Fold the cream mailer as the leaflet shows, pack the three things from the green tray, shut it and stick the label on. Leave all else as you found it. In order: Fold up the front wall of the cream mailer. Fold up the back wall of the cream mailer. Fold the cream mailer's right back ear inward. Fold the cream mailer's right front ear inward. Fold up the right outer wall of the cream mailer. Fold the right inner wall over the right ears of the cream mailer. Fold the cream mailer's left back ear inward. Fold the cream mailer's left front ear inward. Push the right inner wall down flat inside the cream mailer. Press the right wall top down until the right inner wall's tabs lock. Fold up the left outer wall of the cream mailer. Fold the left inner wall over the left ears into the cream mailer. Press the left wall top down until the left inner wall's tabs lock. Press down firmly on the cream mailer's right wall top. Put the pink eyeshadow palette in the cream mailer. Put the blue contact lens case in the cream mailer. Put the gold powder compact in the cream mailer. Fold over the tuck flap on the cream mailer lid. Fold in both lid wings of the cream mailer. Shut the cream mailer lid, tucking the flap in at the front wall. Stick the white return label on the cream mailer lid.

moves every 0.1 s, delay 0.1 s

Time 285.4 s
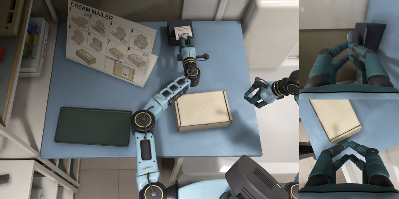C567 R603783377455588514532500595000t519493631i519507631m481507630r481493630e670777322 L540790454492518598501598482000t519503631i519492631m481495631r481506630e494773342

hold
L504498480
L509498461
L513498447499499500500e478500496
L513498444e481498496
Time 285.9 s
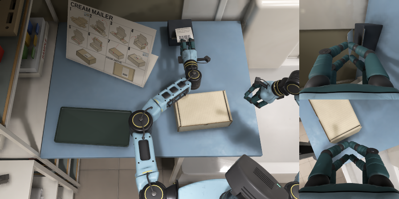C567 R603783378455588514531500595000t519493631i519507631m481507630r481493630e670777322 L542790449492518598501598483000t519503631i519492631m481495631r481506630e490774341

L514498444
R499500499501499500500 L514498446
R495499500503494500500 L512498453499499500500
R490498501505489499500 L509499462
R487498503506485499500 L507499468e500499500
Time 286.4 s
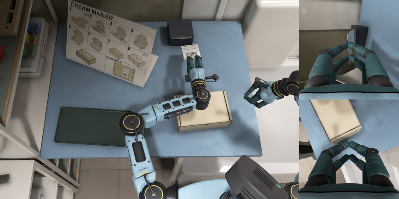C567 R603783377455588515529499596000t519493631i519507631m481507630r481493630e670778322 L548789425492519598501598482000t519503631i519492631m481495631r481506630e483774340

R486498503507484499500 L506499471500499500500
R486498503507484499500 L506499472
R486498503507484499500 L507499471500499500500
R486497503507484499500 L507499471
R486497503507484499500 L507499472
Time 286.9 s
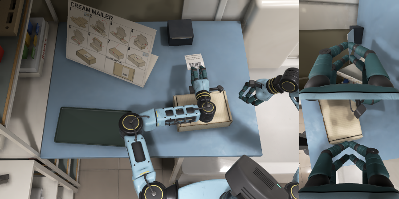C567 R598783379453587512508490599000t519493631i519507631m481507630r481493630e666778326 L551789413491519598502598481000t519503631i519492631m481495631r481506630e483774339

R486497503507484499500 L507499472e506498502
R486498503507484499500 L507498472499499500500e506499502
R486498503507484499500 L507498471e507500502
R486498502508483499500 L507499472e508501502
R486498503507483499500 L507499472
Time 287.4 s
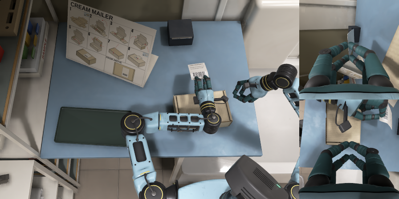C567 R591782381452587509481479596000t519493631i519507631m481507630r481493630e661777330 L555789400490520598502598480000t519503631i519492631m481495631r481506630e484774340

R486497503507484500500 L507499472
R486497503507484500500 L507498472
R486498502507484499500 L507498472500499500500
R486498503507484499500 L507498472
R486498503507484499500 L507499472
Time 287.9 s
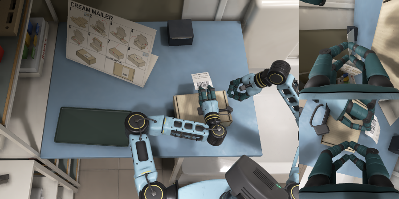C567 R585781382450587506457470585000t519493631i519507631m481507630r481493630e656777333 L558788388490520597502598480000t519503631i519492631m481495631r481506630e488775341

R487498503507485499500 L507500473e514501502
R488498502506487499500 L511499474499501499500e519461507
R489498502506487499500 L508500475499500499500e524430505
R489497502507486500500 L505503474e529423500
R487497502507485500500 L503505472e534435493
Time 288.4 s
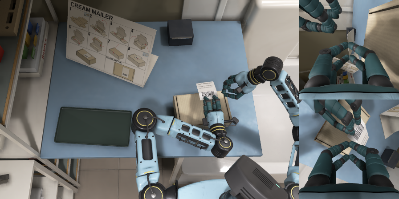C567 R580780384451587503439463570000t519493631i519507631m481507630r481493630e651775336 L563789376491520597502598480000t519503631i519492631m481495631r481507630e496765343

R486498502507484499500 L505507470499498500500e539449489
R486498503507484499500 L504506474e533463489
R486498503507484499500 Le520480492
R485497503507484499500
R485497503507484499500 L499500498
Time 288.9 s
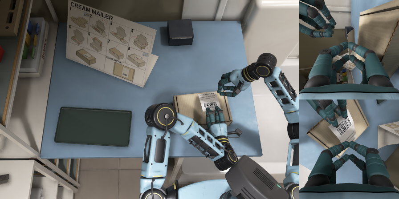C567 R574779385451587500424457549000t519493631i519507631m481507630r481493630e645773339 L565791365489520597503598480000t519503631i519492631m481495631r481507630e510744339

R485498503507484499500
R487499502508484499500
R488499502508484499500
R488499502507484499500 Lt500491496i500517491r500486493
R489501502507484499500
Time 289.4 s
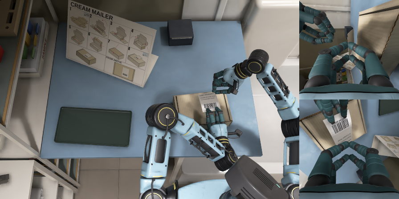C567 R568779387453588497414454524000t519493631i519507631m481507630r481493630e639771341 L565791365488521597503598479000t519503631i519492631m481495631r481507630e510743339

R492505500507484500500
R496509498507484500500
R498511496507484499500
R499510497506486499500
hold
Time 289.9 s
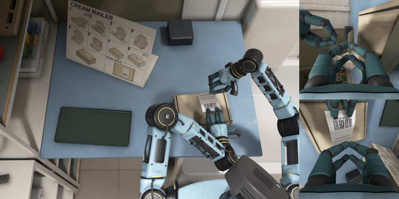C567 R565782387454589495411454497000t519493631i519507631m481507630r481493630e636771342 L565791365489521597503598479000t519504631i519492631m481495631r481506630e510744339

hold
hold
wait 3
R500499498 L501499499
R501499498
hold
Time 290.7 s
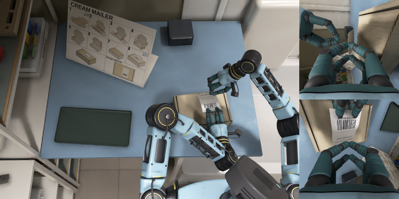C567 R565783387455589494412455489000t519493631i519507631m481507630r481493630e636772342 L565791365489521597503598479000t519504631i519492631m481495631r481506630e510744339

R500500499 L500500499
hold
hold
R497509497 L497504498
R496519494e505509498 L495508497e501500500
R496526492 L495512497498500500500e501500500
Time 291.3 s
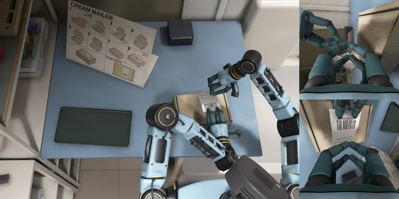C567 R565784387455589494412455489000t519493631i519507631m481507630r481493630e636772342 L565791365489521597503598479000t519504631i519492631m481495631r481506630e511744339

R498526491 L497513498496500500500e502498499
R500524491 L499512498490500499500e497494498
R501521491 L500510498485499499500e490489498
R501519492 L500507497481499498500e486486496
R500517492 L500505497480500498500e482490497
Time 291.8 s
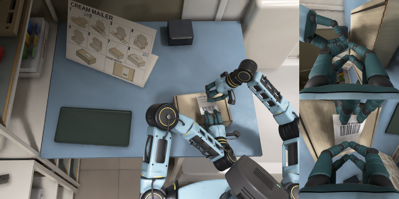C567 R565795384455589495412455489000t519493631i519507631m481507630r481493630e640779340 L564797364489531594503595469000t519504631i519492631m481495631r481506630e510742339

R500515494 L499504499479500497500e477496499
R500513495 L499503501478500497500
R500513497 L499502502478500497500
R500512498 L499502502479500498500
R499510499 L499501502485500498500
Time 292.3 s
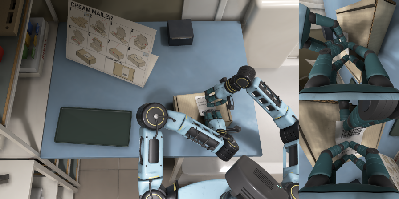C567 R565802381455589494412455489000t519494631i519507631m481507630r481493630e642783338 L564800364490560580507580441000t519504631i519492631m481495631r481506630e501740338

R499508499t500509495i500484491m500485492r500514492
Rt500516490i500472482m500473483r500524485
Rt500519488i500467477m500468478r500528481
Rt500519489
Ri500467477
